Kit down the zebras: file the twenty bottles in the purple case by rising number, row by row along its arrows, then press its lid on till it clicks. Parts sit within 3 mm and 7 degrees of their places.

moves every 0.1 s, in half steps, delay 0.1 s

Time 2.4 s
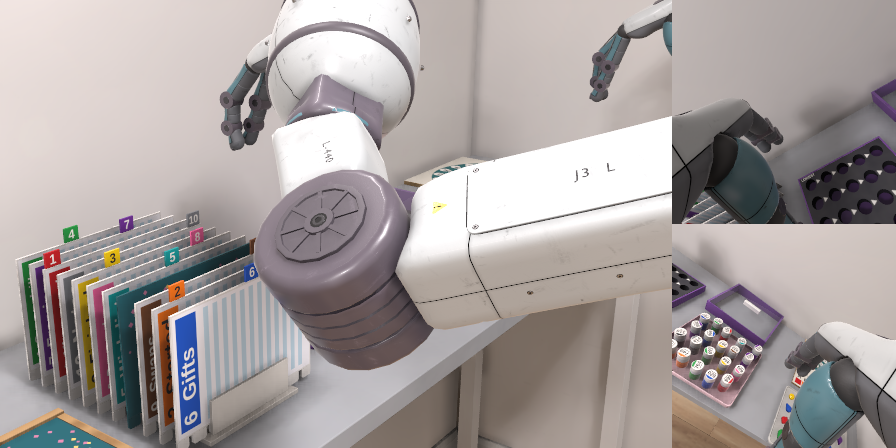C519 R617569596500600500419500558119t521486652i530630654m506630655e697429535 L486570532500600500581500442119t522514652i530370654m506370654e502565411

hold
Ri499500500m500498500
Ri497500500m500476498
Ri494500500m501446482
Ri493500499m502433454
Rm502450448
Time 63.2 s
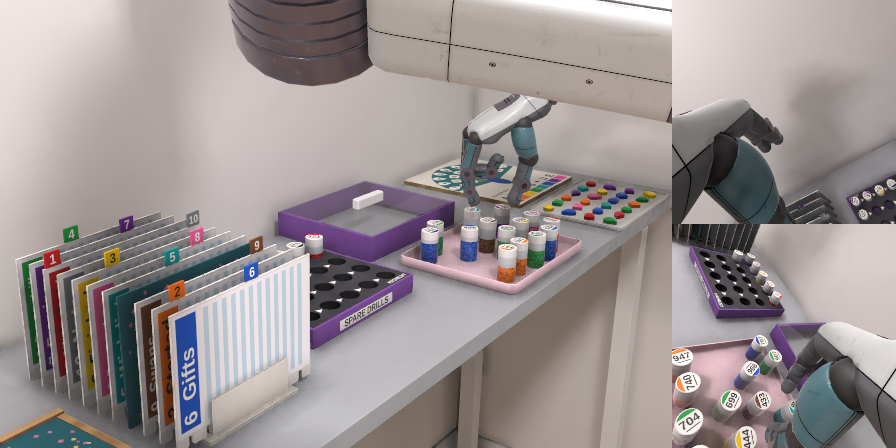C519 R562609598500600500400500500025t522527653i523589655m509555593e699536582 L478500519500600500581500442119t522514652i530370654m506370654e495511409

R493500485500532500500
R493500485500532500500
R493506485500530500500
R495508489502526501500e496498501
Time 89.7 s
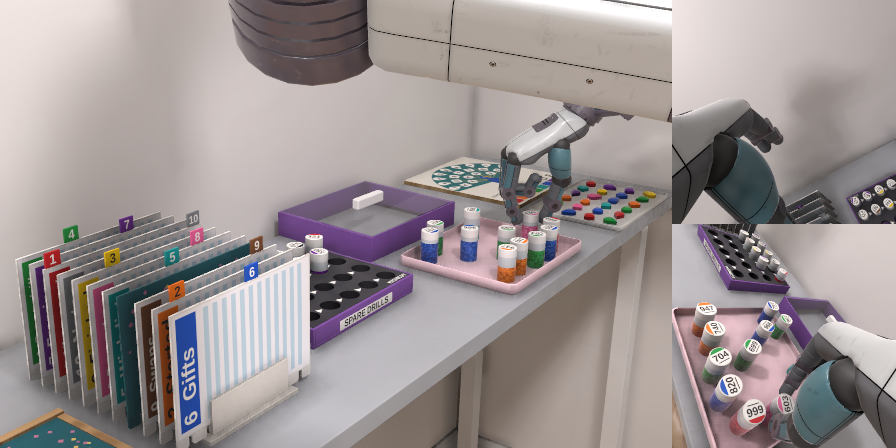C519 R579618602500600500400500500010t521537654i523581655m509554593e711535579 L478500519500600500581500442119t522514652i530370654m506370654e495511409

R500454500t502518494i502484494
R500432500i502485495m500500496
R495424497t502517495i503484495m500500496
R469438486m500500496
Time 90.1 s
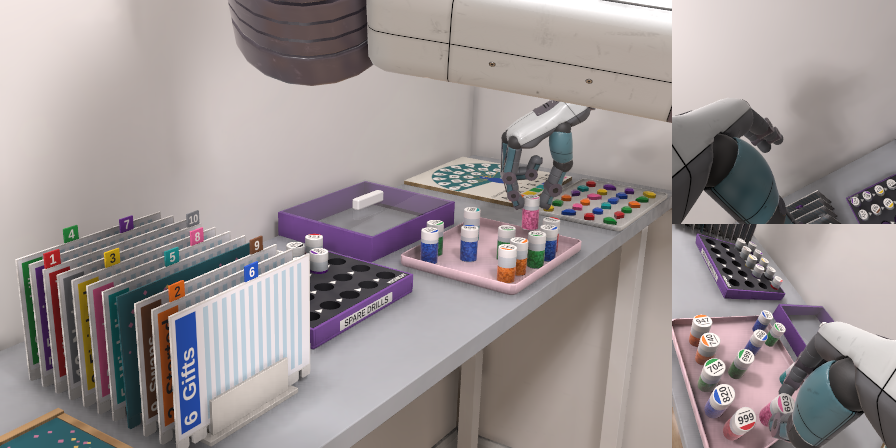C519 R579609602500600500400500500008t522538653i523579654m509554589e713533578 L478500519500600500581500442119t522514652i530370654m506370654e495511409

R438458473500498500500m500500496
R415482461500496500500e429506521
R406494457500496500500m500500496e421504522
R403500456500496500500e416508519
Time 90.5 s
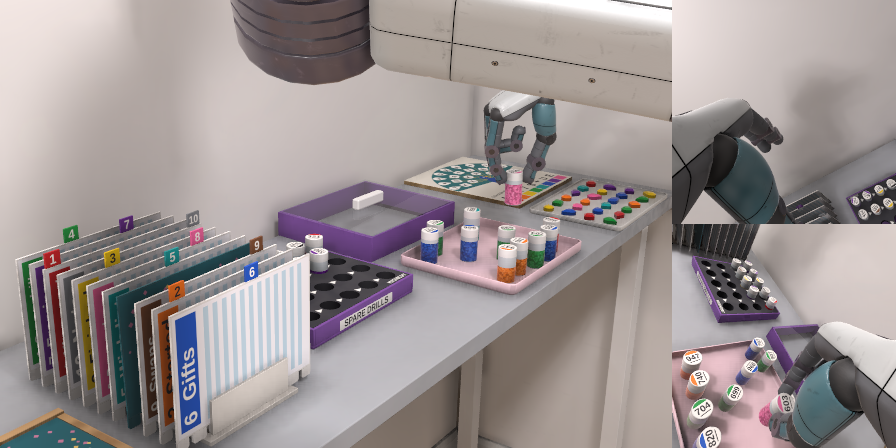C519 R570600598500600500400500499008t522538653i524579654m509555585e705533581 L478500519500600500581500442119t522514652i530370654m506370654e495511409

R405500453500496500500m500500496
R405498455
R405500455500496500500m500501498
R403500456
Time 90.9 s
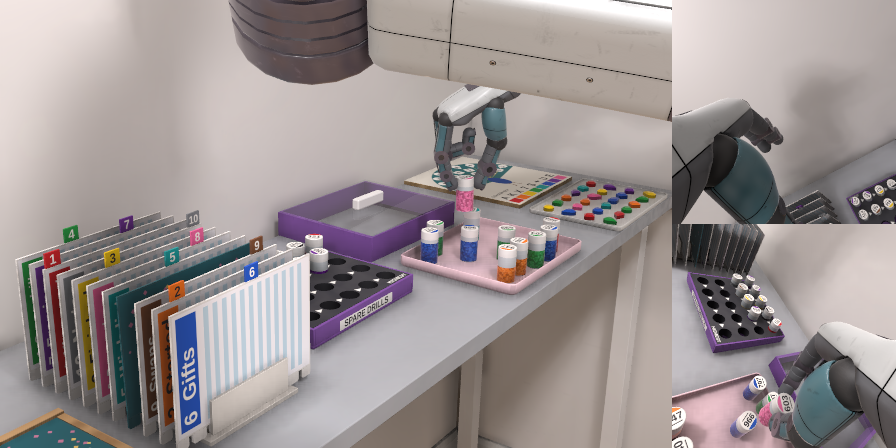C519 R547599588500600500400500496008t522538653i524579654m509555580e686536584 L478500519500600500581500442119t522514652i530370654m506370654e495511409

R403500456502496501500e404508502
R403500456502496501500e403504498
R403498456501496502500e404508493
R405500455e405508489
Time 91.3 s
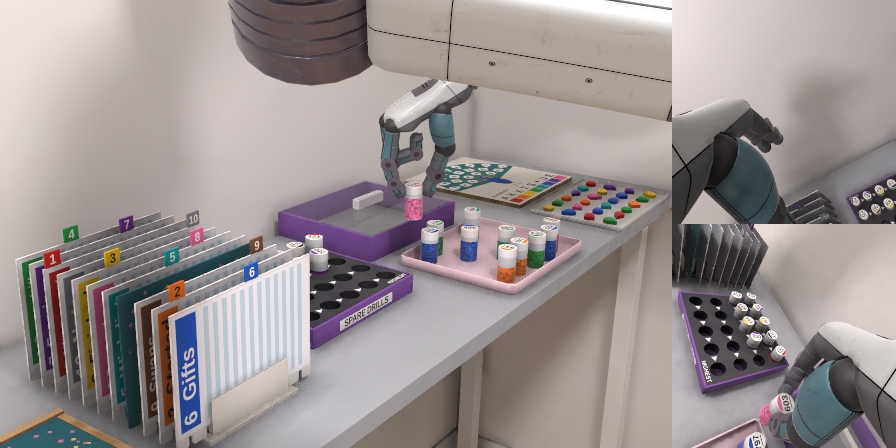C519 R527599578501600500400501493008t522538653i524579654m509555579e666538585 L478500519500600500581500442119t522514652i530370654m506370654e495511409

R407502455501496502500e408506486
R413514459e413510482
R425530466e423518481
R454548480501498502500e454524485
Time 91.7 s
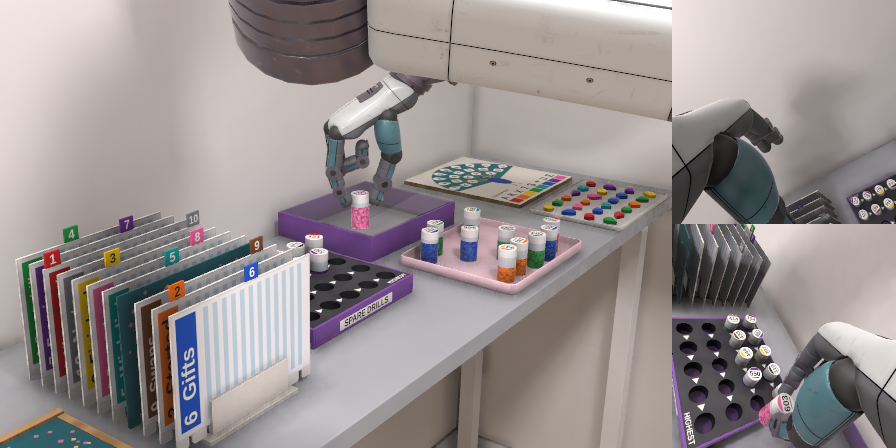C519 R507601569500600500400500491008t522538653i524579654m509555579e646540582 L478500519500600500581500442119t522514652i530370654m506370654e495511409

R485558492
R502542501
hold
hold
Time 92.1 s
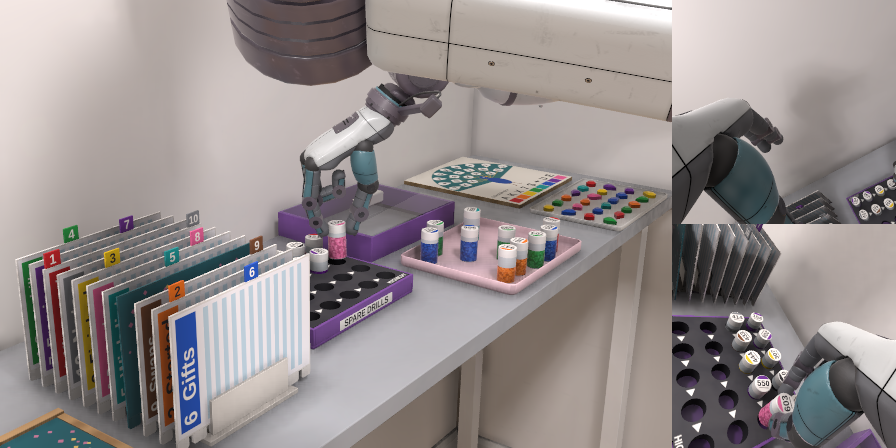C519 R501611567500600500401500490008t522538653i524579654m509555579e640545580 L477500519500600500581500442119t522514652i530370654m506370654e495511409

R499500498
hold
hold
R501504502
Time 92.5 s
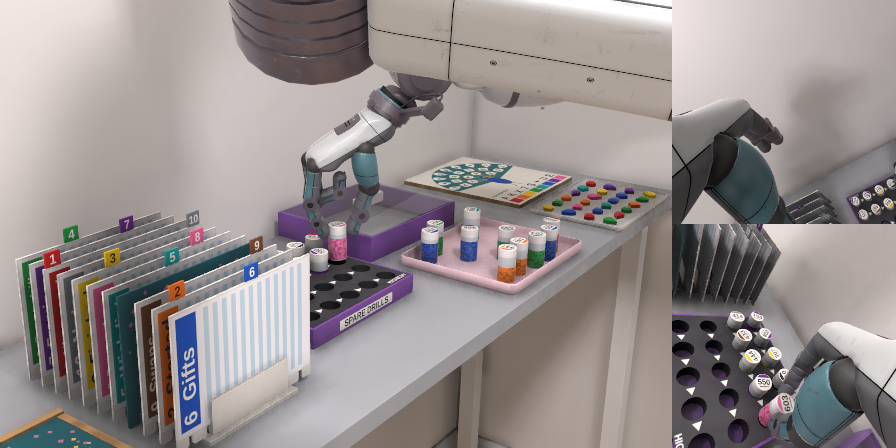C519 R501611566500600500401500490008t522538653i524579654m509555579e640545580 L478500519500600500581500442119t522514652i530370654m506370654e495511409

R499508502t503517495i501484495m500500499
R498514501
R498514501
R500510500
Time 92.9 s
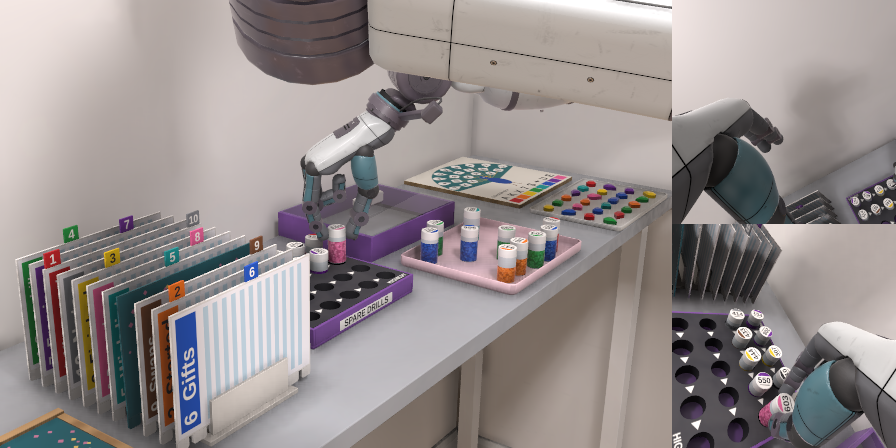C519 R501612567500600500401500490008t522538653i523579654m509555578e640546579 L478500519500600500581500442119t522514652i530370654m506370654e495511409

hold
hold
hold
R500516500t501509498i501492498
R500532500t501500500i500499500
